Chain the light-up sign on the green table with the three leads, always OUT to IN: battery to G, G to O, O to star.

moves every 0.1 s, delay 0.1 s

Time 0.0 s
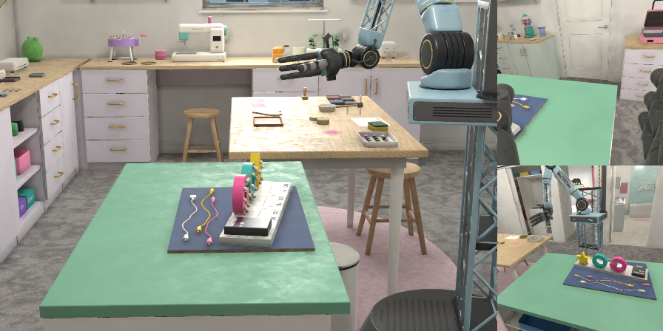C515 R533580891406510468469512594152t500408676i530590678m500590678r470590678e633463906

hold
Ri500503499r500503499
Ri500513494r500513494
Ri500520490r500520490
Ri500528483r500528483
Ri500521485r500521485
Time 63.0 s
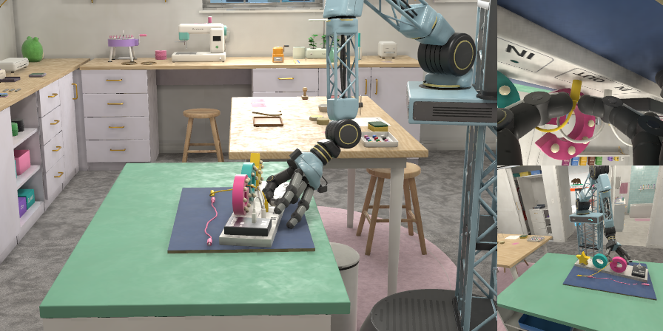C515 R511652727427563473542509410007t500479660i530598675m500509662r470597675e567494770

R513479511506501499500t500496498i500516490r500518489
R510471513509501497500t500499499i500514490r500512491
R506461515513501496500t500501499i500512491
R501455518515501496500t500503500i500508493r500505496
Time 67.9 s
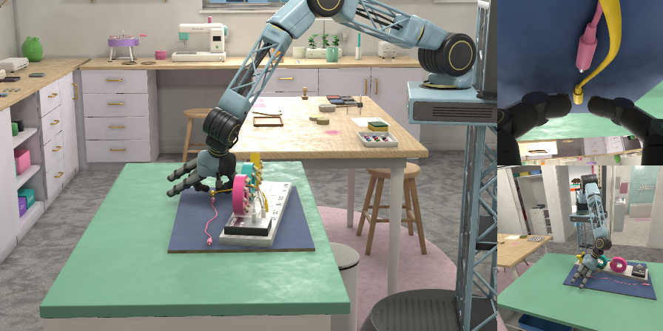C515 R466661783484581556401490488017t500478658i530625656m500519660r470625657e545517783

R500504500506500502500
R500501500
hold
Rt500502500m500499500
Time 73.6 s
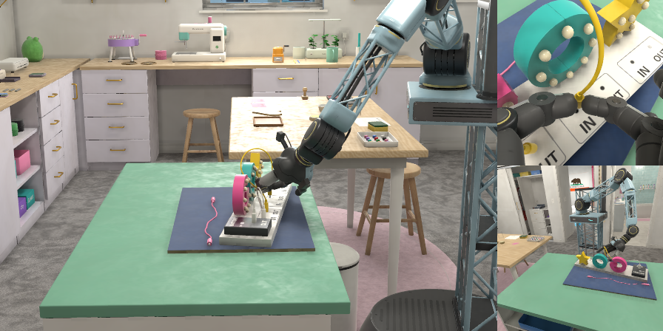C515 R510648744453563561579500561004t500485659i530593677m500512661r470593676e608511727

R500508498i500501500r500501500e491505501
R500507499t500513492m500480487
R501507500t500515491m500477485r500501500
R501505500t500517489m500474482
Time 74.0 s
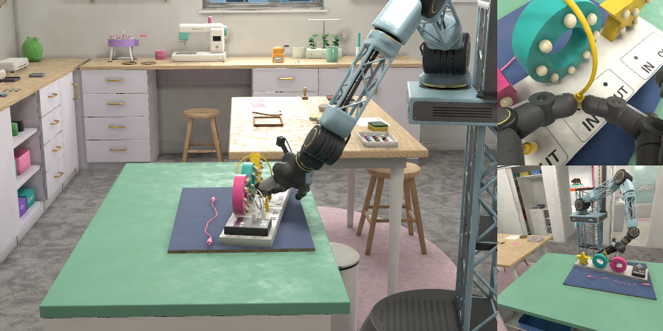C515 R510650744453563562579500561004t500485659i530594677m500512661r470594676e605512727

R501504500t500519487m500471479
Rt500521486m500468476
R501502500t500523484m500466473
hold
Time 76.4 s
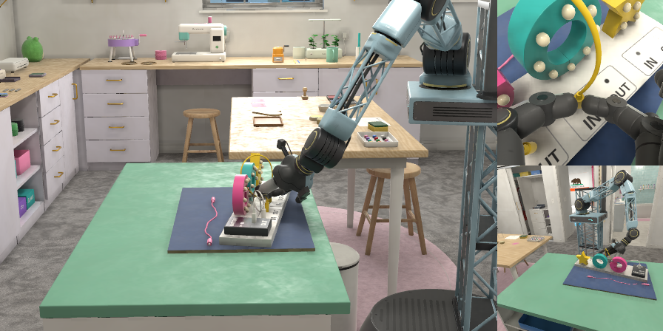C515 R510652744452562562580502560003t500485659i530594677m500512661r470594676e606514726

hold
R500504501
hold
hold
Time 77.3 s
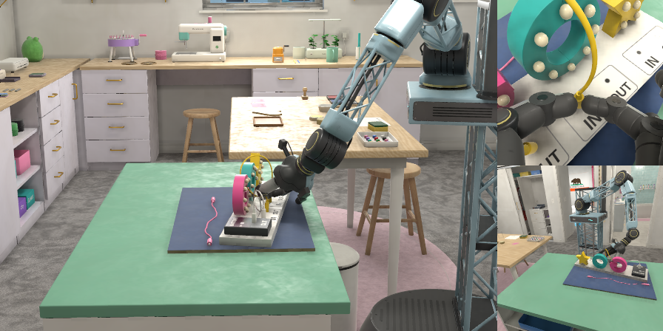C515 R510652744451562561580504560003t500485659i530599674m500511661r470598674e607514726

Rt500496499m500506499r500517489
Rt500495499i500513490m500506500r500514489
Rt500496500i500509493
Rm500501500
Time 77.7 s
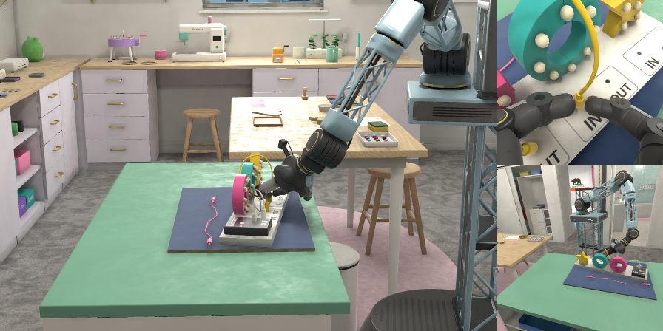C515 R510652744451562561580504560011t500482658i530618662m500516660r470619661e607514725

R500500501500499500500t500498500
R499498501500497499500
R498497503500495498500
R497496504499494497500
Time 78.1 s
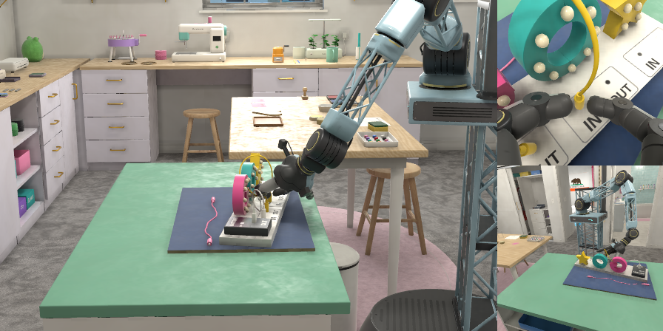C515 R510652744450562560579503562015t500479657i530625657m500518660r470624657e607514726

R496496506499493497500t500502500m500498500
R497497504499495498500t500505500m500495500
R498499502500497499500t500505500
R500501501500499499500t500505500m500495500
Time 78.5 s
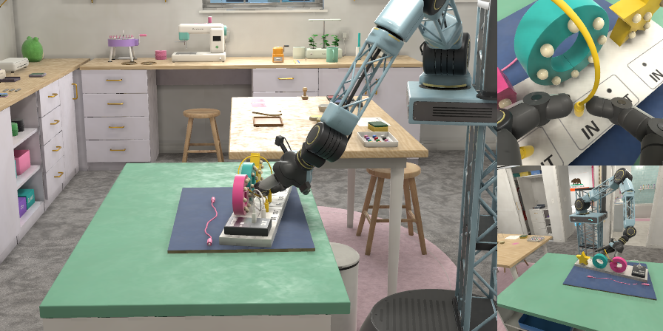C515 R508650746447565555573501568010t500482658i530625657m500515660r470624657e607510728

Rt500504500m500495500
Rt500500501m500501500
Rt500504497i500498501m500490494r500497502
R500500500t500511492i500495504m500480486r500493506
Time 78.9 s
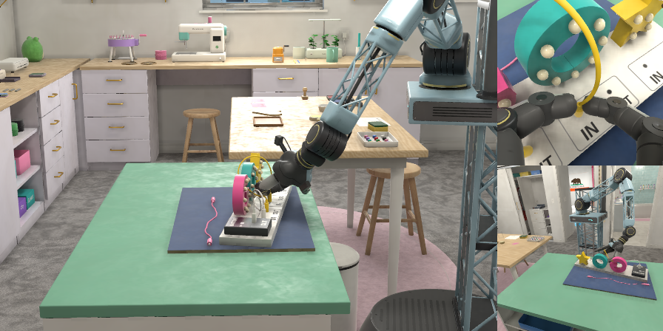C515 R508650746447565555573501569005t500484658i530625657m500512660r470624657e607510728

Rt500517488i500493506m500472479r500492506
Rt500518488i500492506m500471479r500492506
R500501499t500519488i500492506m500470478r500492506
R501503499i500492506m500470477r500492505
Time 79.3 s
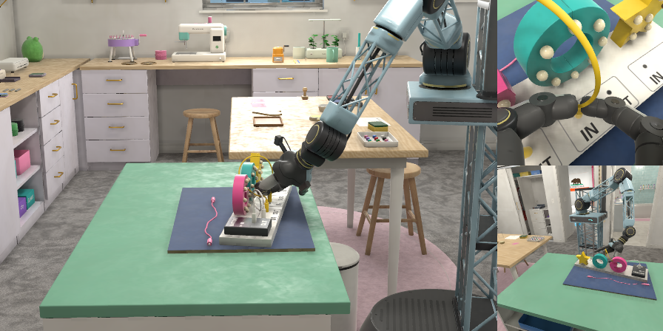C515 R508650746447565555573501569000t500486656i530616664m500509659r470615664e607510728

R501505498t500519487i500492505m500469477r500492505
R501507498i500492505r500492505
R501508499i500492505r500492505
R501509499t500519488i500492505r500492504
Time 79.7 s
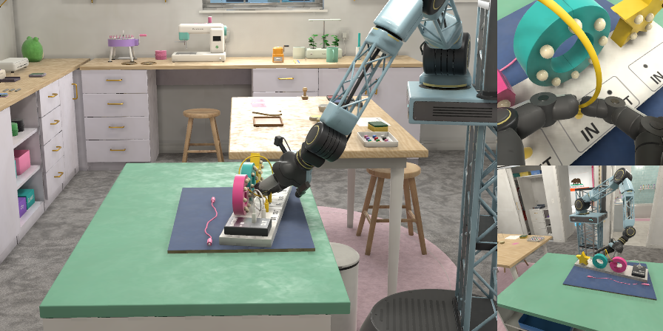C515 R508651746447565555573501569000t500487656i530607670m500510659r470607670e606510728

R501510499i500492504r500492504
Ri500495502r500493504
hold
Ri500496501
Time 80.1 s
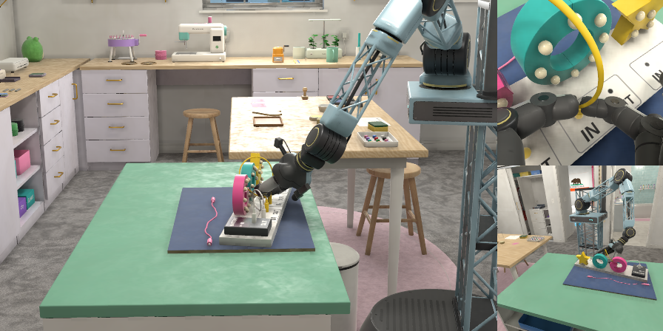C515 R508652746447565555573501569000t500487656i530598675m500509658r470596675e606511727

hold
hold
R500503499t500515491i500505498m500475483r500505497
R500500500t500504497i500515492m500491494r500516491
R500499500t500494501i500522487m500506501r500522486e504501498
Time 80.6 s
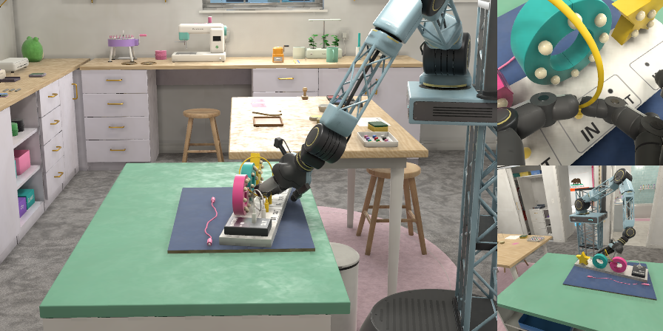C515 R508652746447565555573501569000t500487656i530595676m500509658r470596676e606511727

Rt500492502i500518489m500510502r500517490
R502498498t500492502i500513491m500511502r500514489
R505495497t500493501i500509493m500507501r500510492
R509491495499500501500t500497501i500507494m500502500
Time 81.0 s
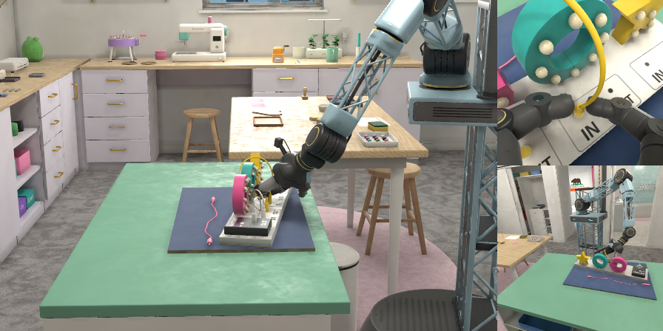C515 R508652746447565555573501569014t500480658i530617663m500518660r470619662e607511727

R512486494497500501500t500499500i500505496m500499500
R514479494494500501500t500501500r500504496
R516472495491500502500
R516468497489500502500
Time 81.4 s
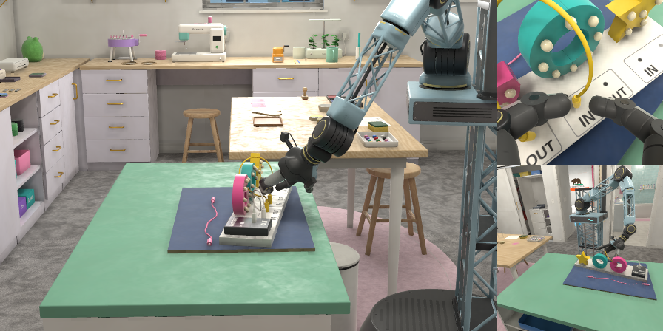C515 R513645743446567551572506569018t500478658i530625657m500519660r470622659e613501730

R515467497489499502500r500505496e525461517
R512471499490499502500
R510477500491500502500r500503497
R506486500494500501500
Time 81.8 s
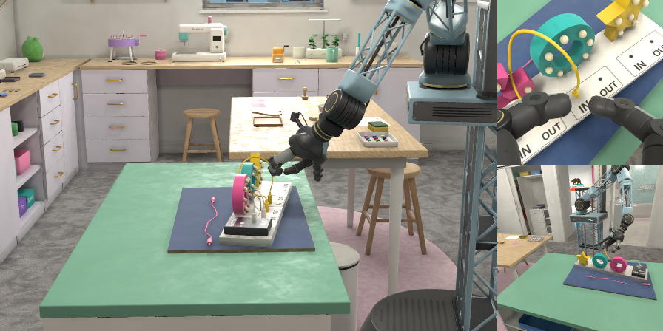C515 R518634742444572541571517568018t500478658i530625657m500519660r470624657e621490735

R502494500
hold
hold
hold
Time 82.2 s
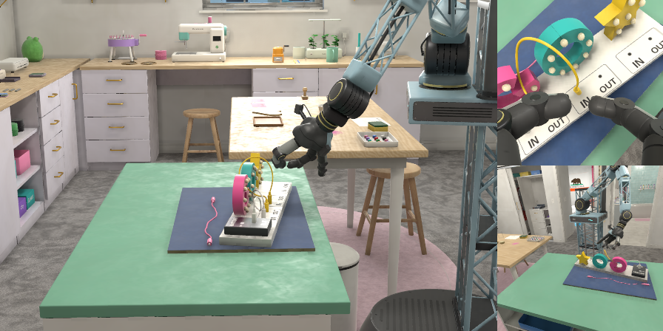C515 R520631742443573537571521567018t500478658i530625657m500519660r470625657e623485738

R499495489500499499500t500501500m500499500
R499491476501498497500
R497487463501496495500t500504498i500497502m500494497r500497503
R495487456502494493500t500501500i500499500m500498500r500500501e482494512
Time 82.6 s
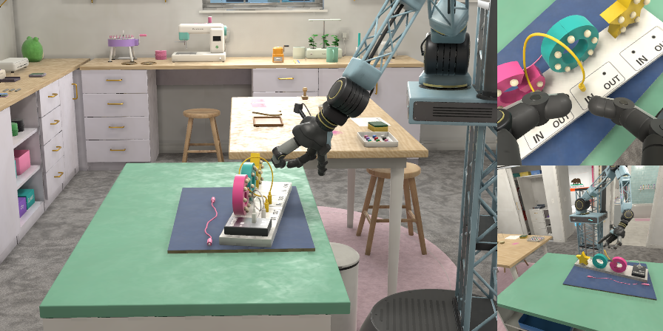C515 R520628736444575537570519569016t500479658i530625657m500518660r470625657e620483741

R490486448502491491500t500501499m500497499e476497511
R485487443502489488500t500505498i500497503m500492497r500497502e468502511
R477490442501487486500t500499500i500502499m500499500r500500499e459508511
R470493443501485485500t500500501m500503501r500503497e454516510
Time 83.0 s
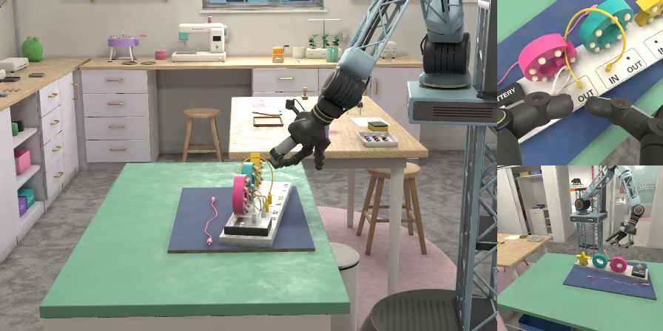C515 R516623714451581533563507577006t500482656i530622659m500512658r470621660e608484745

R465497445501483485500r500505496
R461499446500481485500
R458505453500480484500m500501501r500504496
R456509460499479484500r500502498
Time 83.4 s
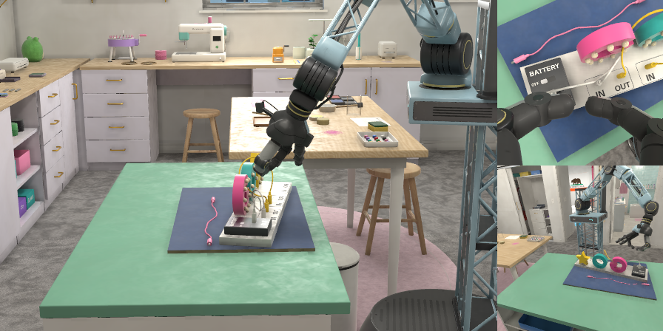C515 R504622695460588526546495588012t500481658i530625657m500516659r470623658e593492747

R455515469498479485500r500501499e448548510
R455518477497480486500e452552510
R458523484496480487500e453554514
R461527490496481489500e455556517
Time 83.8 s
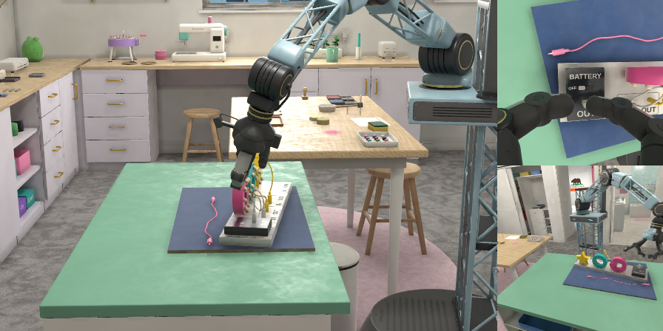C515 R486628680476596516515487598012t500481658i530625657m500517660r470625657e567517751

R465531494495483490500e462558515
R473535497496485492500e469557513
R482538499496488494500e474551511
R492537501497492496500e482537513
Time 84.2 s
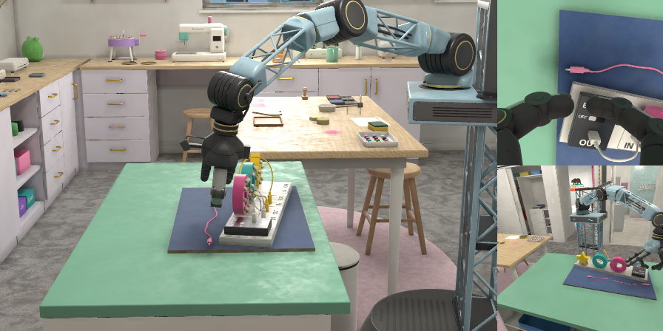C515 R474638677486599508493491599012t500481658i530625657m500517660r470625657e556535755

R498532502498495498500e487526510
R501526502498496499500e490517507
R502520501499497499500e495512506
hold
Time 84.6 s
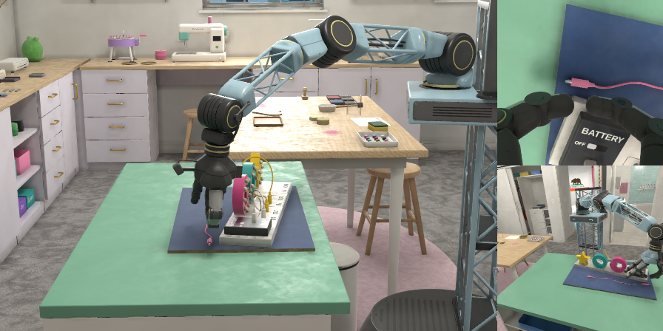C515 R472652677490599504483494598012t500481658i530625657m500517660r470625657e550549759

hold
R501499500
hold
hold
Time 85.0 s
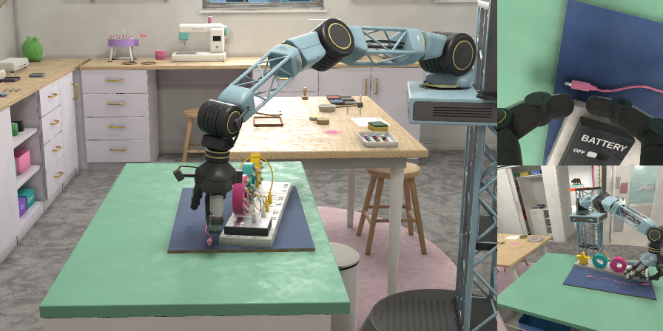C515 R473654678490599504482494598012t500481658i530625657m500517660r470625657e550549759

hold
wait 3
R503506499
R505513498
R506518498
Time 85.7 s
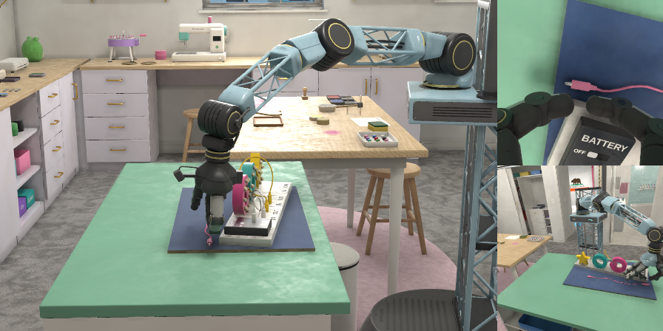C515 R473654677490599504482494598012t500481658i530625657m500517660r470625657e550550759

R504517499499500500500
R502513500
R500509501
R498505500500500501500
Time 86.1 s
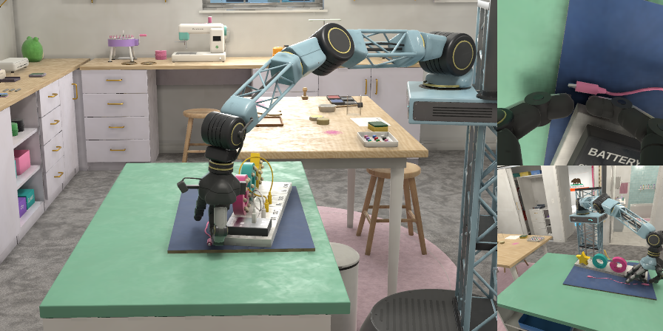C515 R475661677491600503482495598012t500481658i530625657m500517660r470625657e550553759

R495502500500501503500
R490499500500502506500
R487499501500502509500
R485499501499502511500
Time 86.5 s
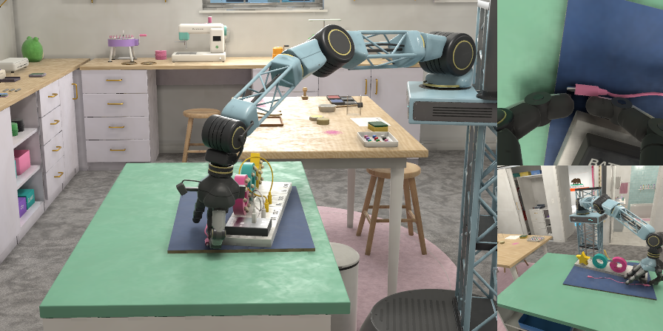C515 R473663677487599503484494598012t500481658i530625657m500516660r470625657e550553758

R484499501499503512500
R483498501499503513500
R484500500499503513500
R486499500499503512500
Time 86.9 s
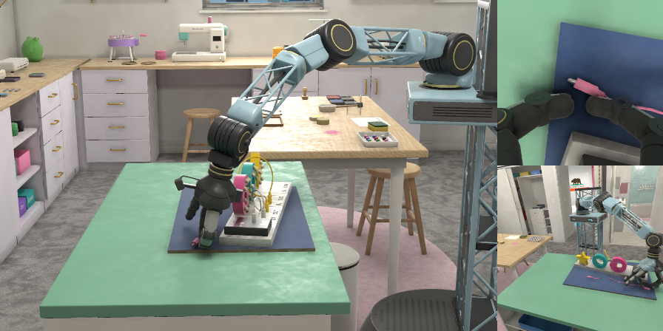C515 R466662677472596503488493599012t500481658i530625657m500516660r470625657e551549758

R488499501499503510500e508493489
Re506495493
R498500500500500503500
hold
